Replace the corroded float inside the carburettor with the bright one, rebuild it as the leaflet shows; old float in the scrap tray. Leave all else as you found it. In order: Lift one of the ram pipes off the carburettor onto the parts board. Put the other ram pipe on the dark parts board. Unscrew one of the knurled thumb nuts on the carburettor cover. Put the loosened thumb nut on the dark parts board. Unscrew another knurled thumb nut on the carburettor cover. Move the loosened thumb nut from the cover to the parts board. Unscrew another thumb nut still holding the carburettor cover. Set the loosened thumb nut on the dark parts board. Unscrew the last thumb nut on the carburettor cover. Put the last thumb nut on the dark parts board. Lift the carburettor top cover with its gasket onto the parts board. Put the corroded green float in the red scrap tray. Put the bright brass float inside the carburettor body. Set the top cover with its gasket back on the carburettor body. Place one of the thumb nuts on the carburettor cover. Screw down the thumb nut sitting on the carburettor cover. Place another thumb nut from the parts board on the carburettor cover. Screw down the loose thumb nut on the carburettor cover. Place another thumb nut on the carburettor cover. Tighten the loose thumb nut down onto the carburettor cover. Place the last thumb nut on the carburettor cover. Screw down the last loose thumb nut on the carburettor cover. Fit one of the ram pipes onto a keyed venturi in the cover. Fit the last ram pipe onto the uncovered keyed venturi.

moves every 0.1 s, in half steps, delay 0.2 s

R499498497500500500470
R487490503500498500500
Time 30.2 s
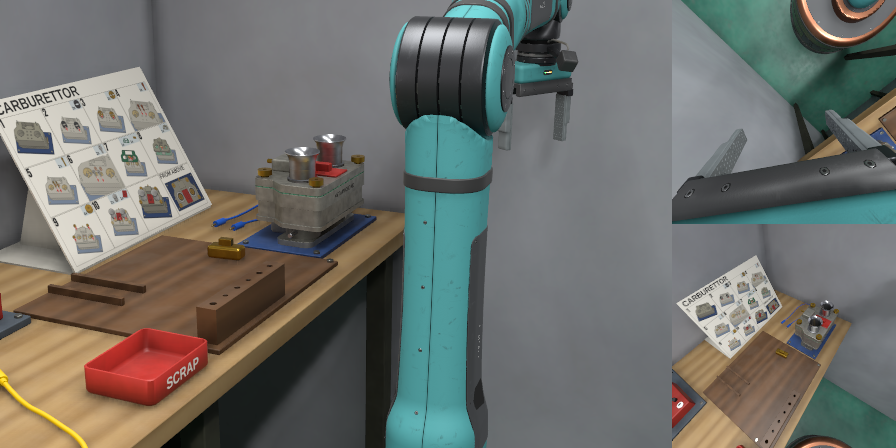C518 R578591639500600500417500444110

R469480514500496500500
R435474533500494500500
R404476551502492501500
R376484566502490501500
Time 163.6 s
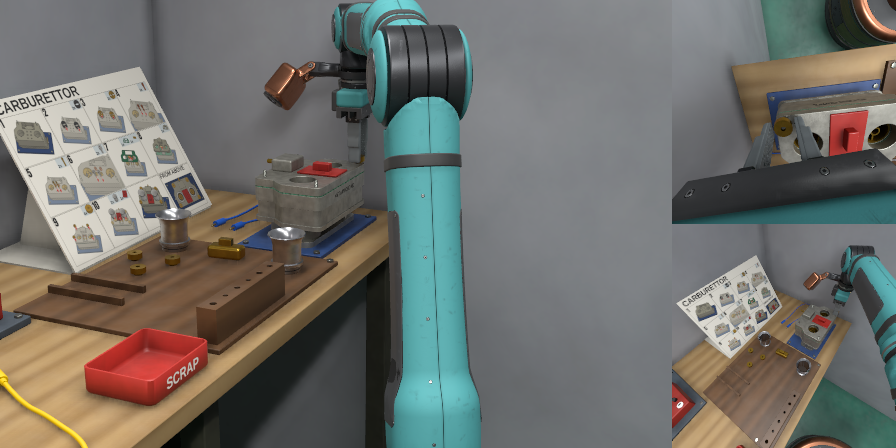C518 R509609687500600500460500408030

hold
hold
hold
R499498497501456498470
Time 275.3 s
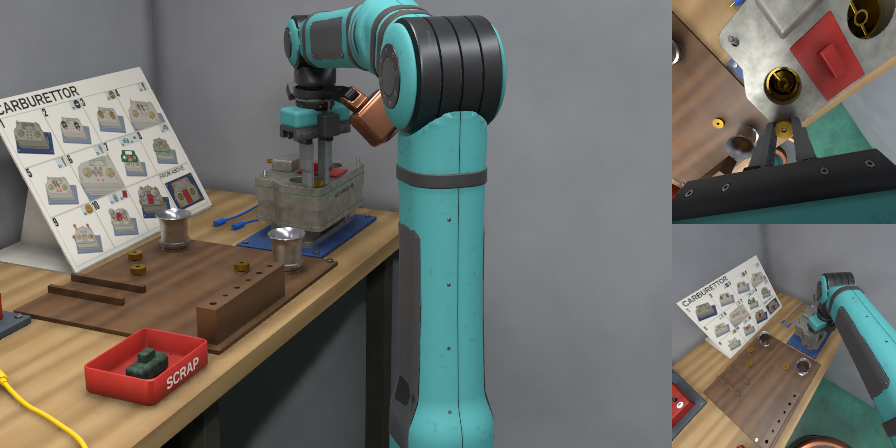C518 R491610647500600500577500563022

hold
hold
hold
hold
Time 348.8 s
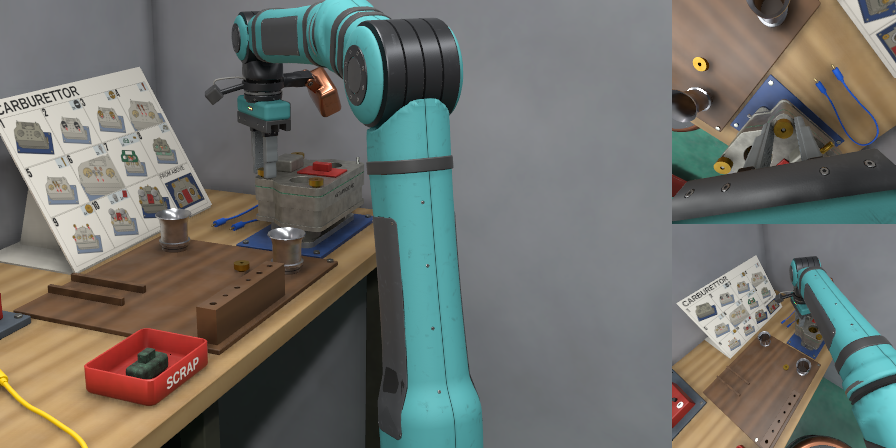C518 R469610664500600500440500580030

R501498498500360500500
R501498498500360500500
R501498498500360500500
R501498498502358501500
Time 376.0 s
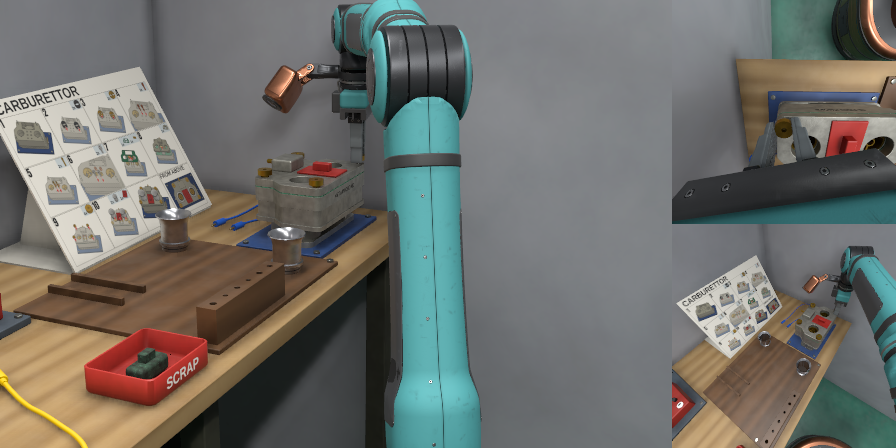C518 R509610688500600500473500404022

R499496497502540501510
R499496497502470501508
R499496497500416500500
R499496497500382500500
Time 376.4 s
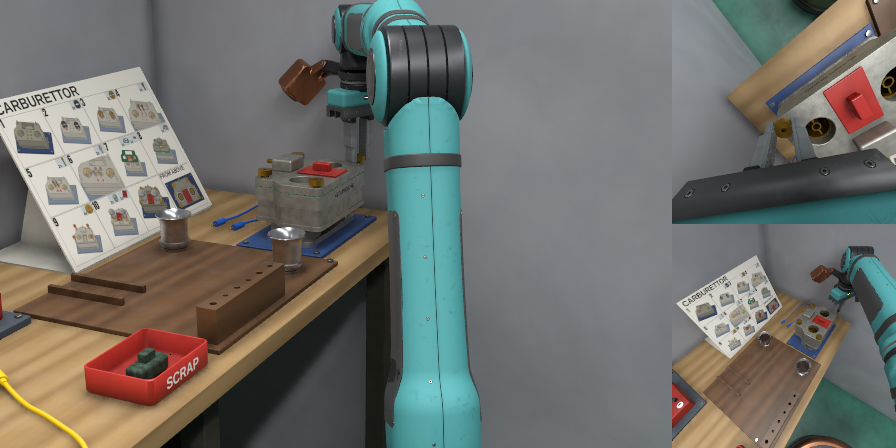C518 R509610688500600500425500434022

R499496497500370500500
R499496497500366500500
R499498497500366500500
R499498497500366500500
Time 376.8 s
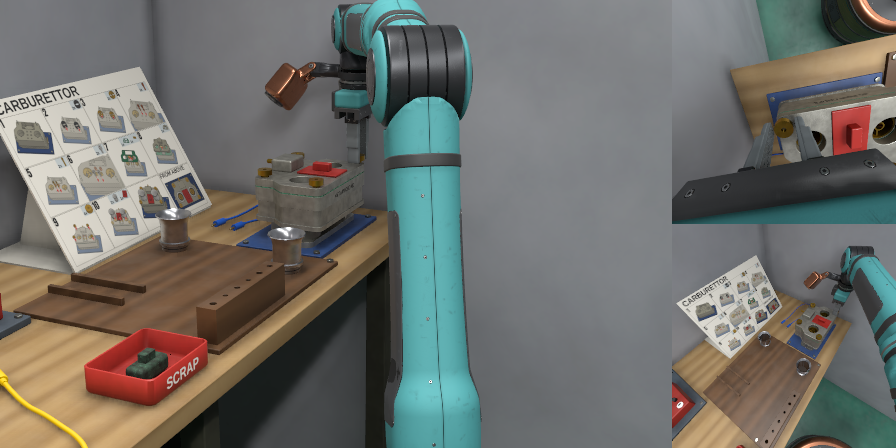C518 R509610688500600500472500404030

R499498497500374500500
R500498496500410500500
R499498497500460500470
R499498497498530499500
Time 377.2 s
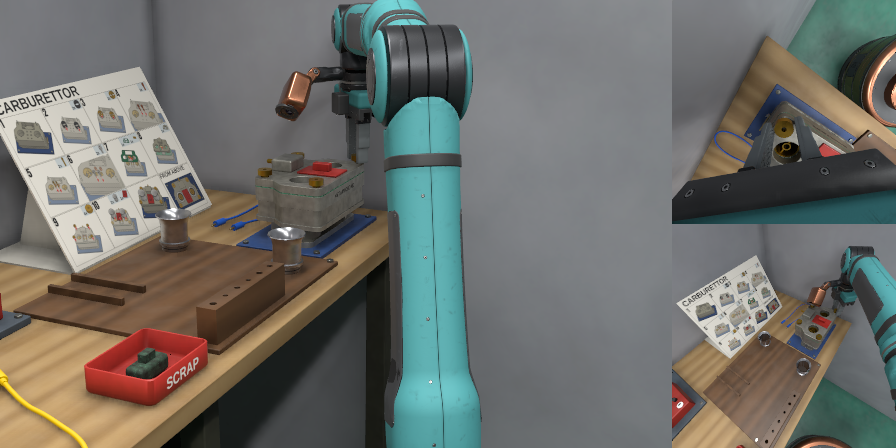C518 R509610688500600500548500412030

R499496497498584499500
R499496497500620500500
R499496497500630500500
R499496497500634500500
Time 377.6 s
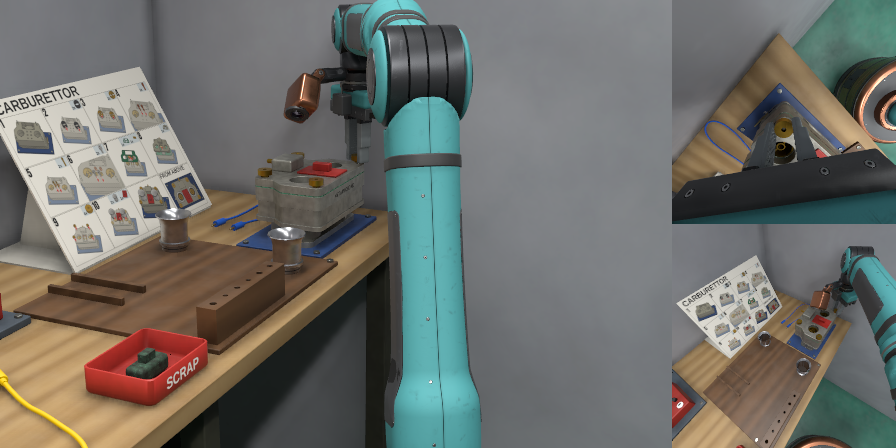C518 R509610687500600500549500413024

R499496497500632500500
R500496496500634500500
R500496496500626500500
R500496496500590500500
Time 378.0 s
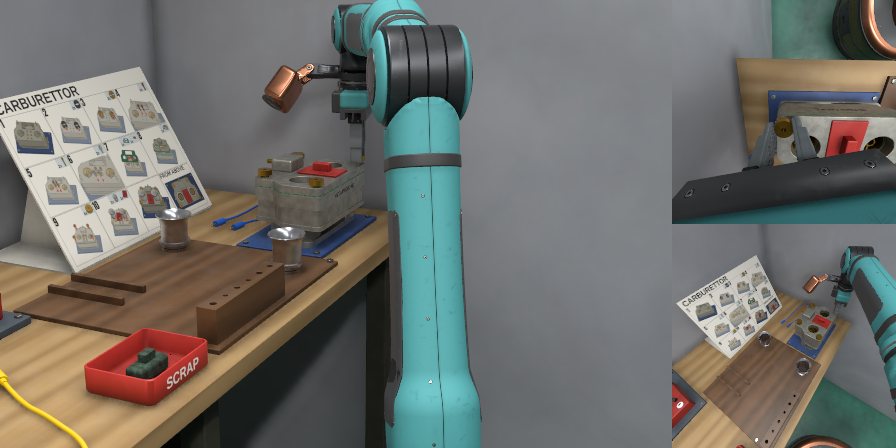C518 R509610688500600500474500404024

R500496496500540500510
R500496496500472500507
R500496496500416500500
R499498497500380500500
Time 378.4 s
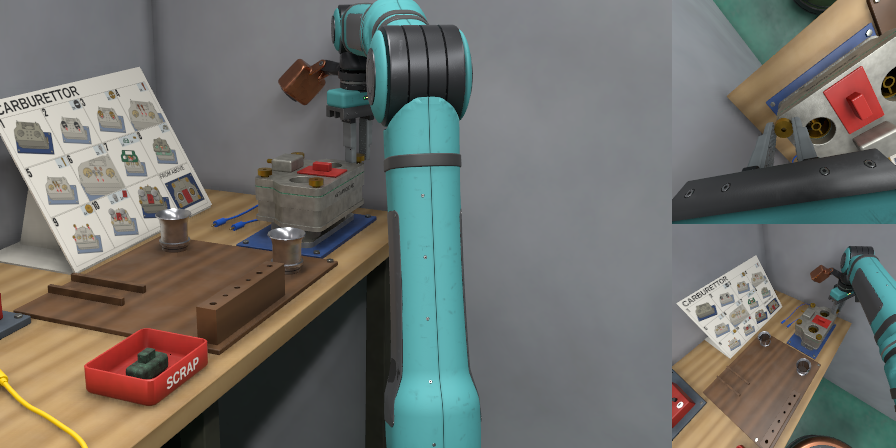C518 R509610688500600500425500434030

R499498497500368500500
R499498497500366500500
R501498498500368500500
R501498498500368500500
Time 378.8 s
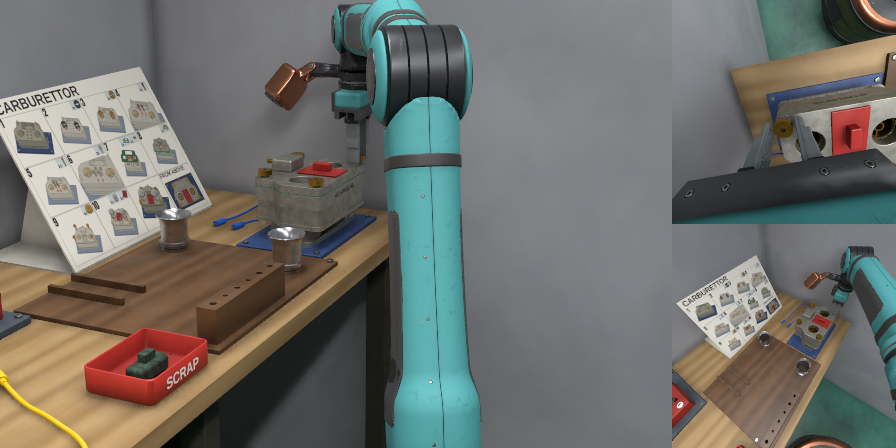C518 R509610687500600500473500404031

R499498497498374499500
R499496497498410499500
R499496497498460499470
R499496497500528500500
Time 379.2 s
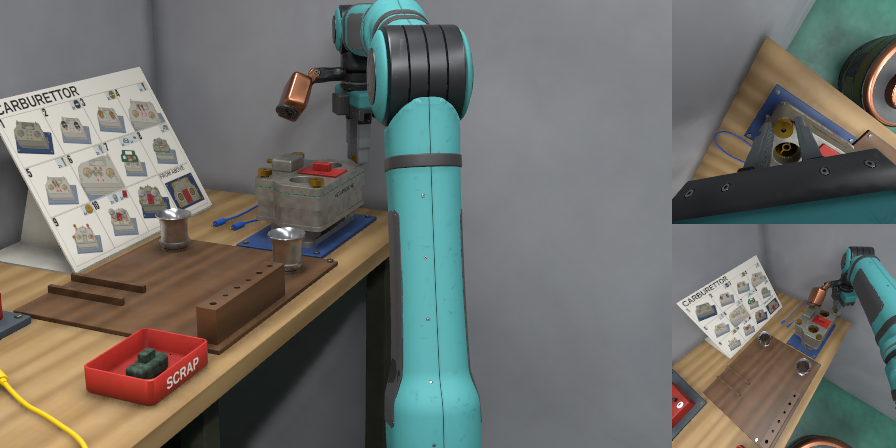C518 R509610687500600501548501412031

R499498497500584500500
R499498497500618500500
R499498497500632500500
R499498497500634500500
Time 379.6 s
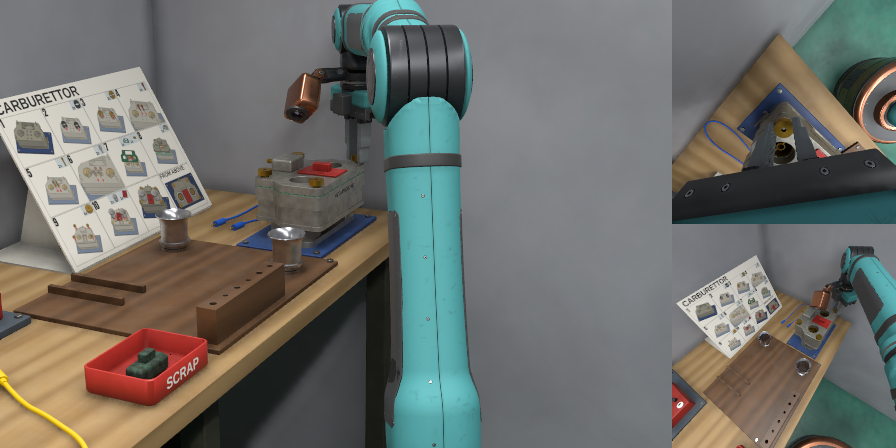C518 R509610687500600500549500413024

R499498497500634500500
R499498497500634500500
R500498496500626500500
R500498496500590500500
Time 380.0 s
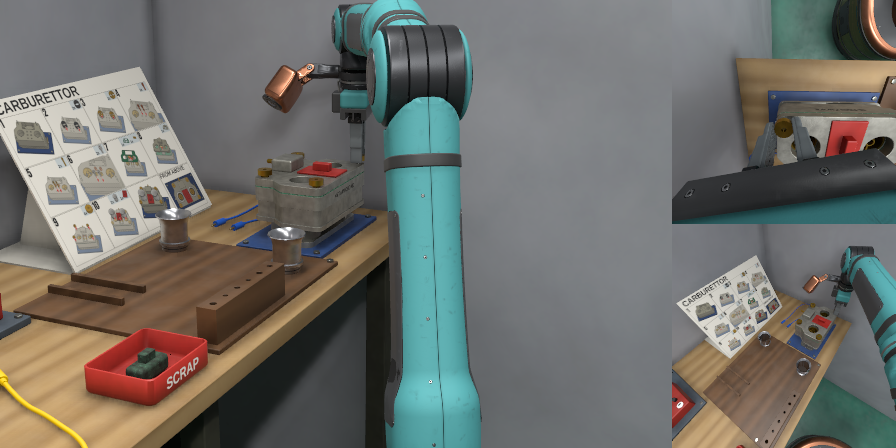C518 R509610688500600500474500404024

R500498496500540500510
R500498496500472500507
R499496497500416500500
R499496497500380500500
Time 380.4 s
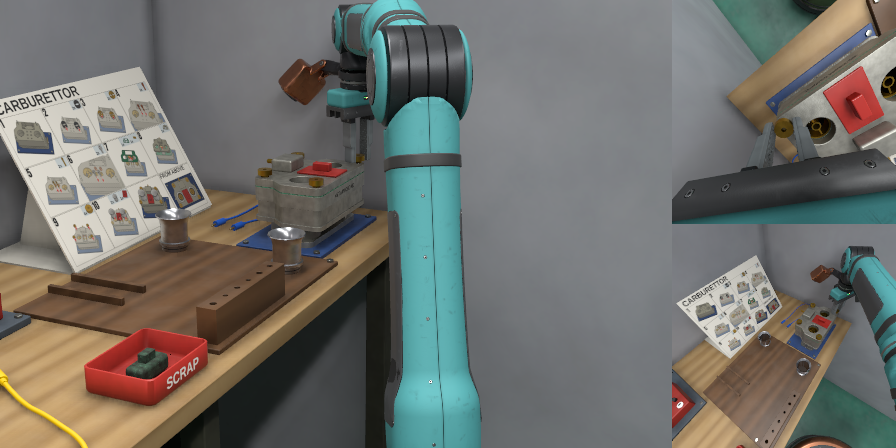C518 R509610688500600500425500434034

R499496497500368500500
R499498497500366500500
R499498497500368500500
R499498497500368500500
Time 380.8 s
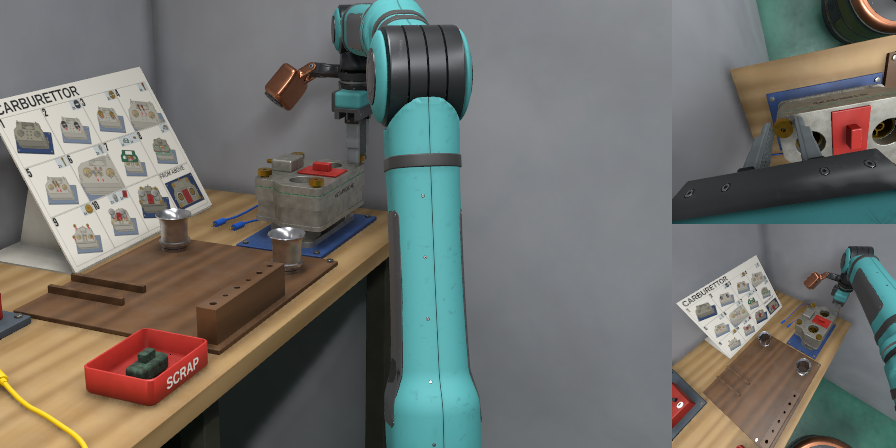C518 R509610687500600500473500404031

R501496498500374500500
R501496498500410500500
hold
hold
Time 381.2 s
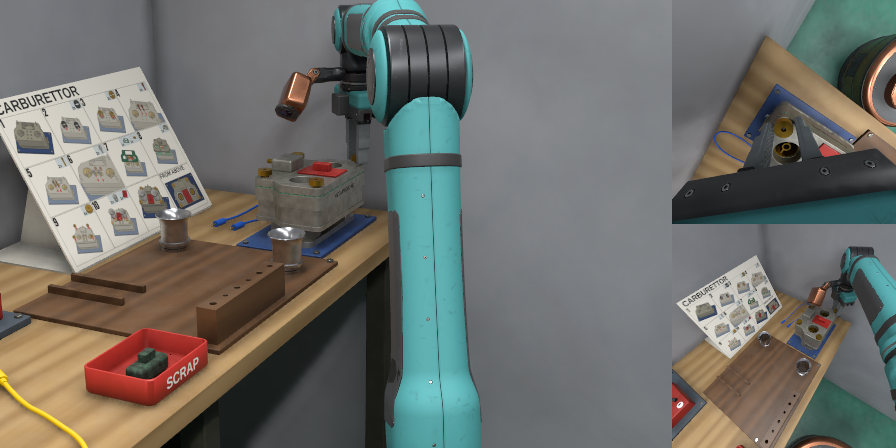C518 R509610687500600500548500412031

hold
R499498497500500500500
hold
hold
R499496497500544500470
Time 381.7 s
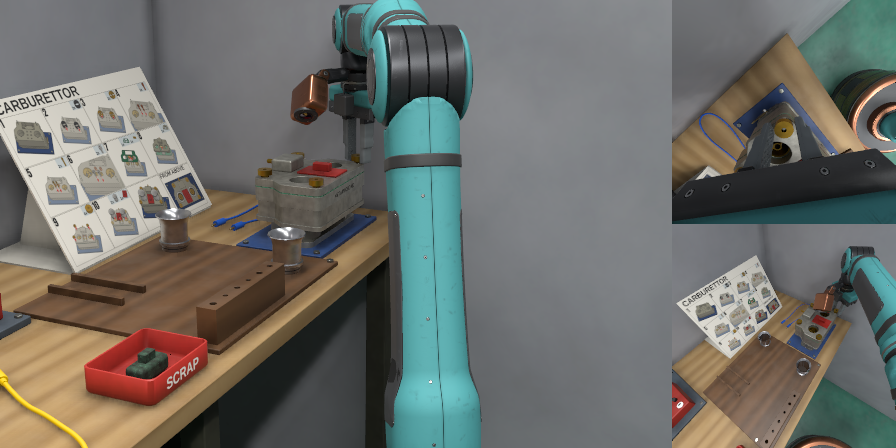C518 R509610688500600500565500424031

R499496497500588500500
R499496497500622500500
R499496497500630500500
R499496497500632500500
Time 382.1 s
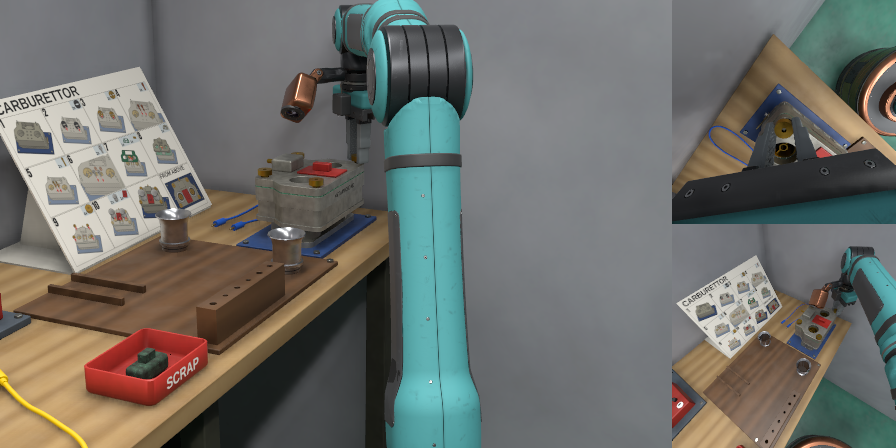C518 R509610688500600500540500409024

R499496497500634500500
R499496497500634500500
R499496497500626500500
R499496497500590500500
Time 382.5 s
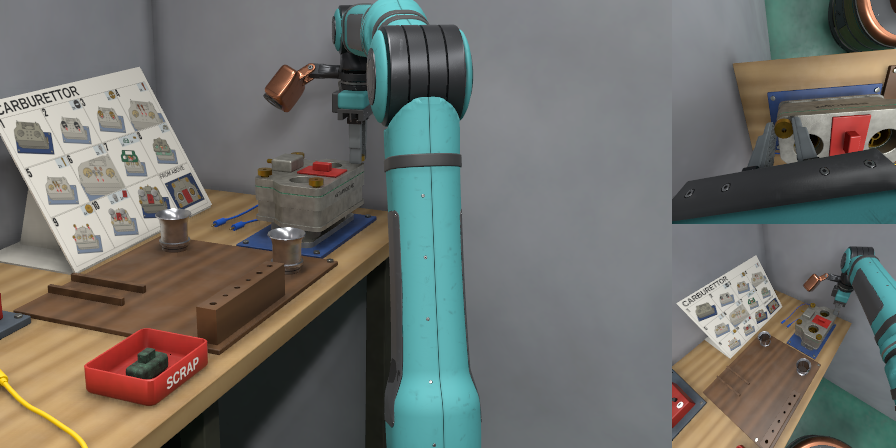C518 R509610688500600500464500407024

R499496497500540500510
R499496497500472500507
R499496497500416500500
R499498497500382500500
